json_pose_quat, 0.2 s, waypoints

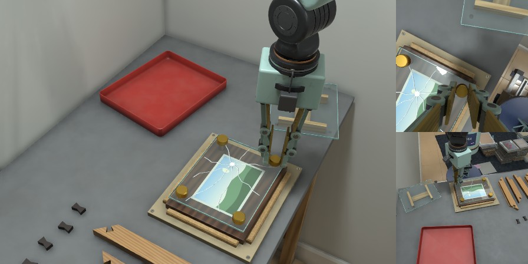R 655 -221 77, 0 0 -100, -94 -33 0, 24. Camera 456 507 808, 35 -65 -68, -87 -49 2
{"arm": {"position": [0.655, -0.221, 0.077], "rotation": [0.002, 0.816, -0.579, 0.000], "gripper": 0.024}}

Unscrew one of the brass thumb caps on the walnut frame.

{"arm": {"rotation": [0.002, 0.900, -0.436, 0.001], "gripper": 0.034}}
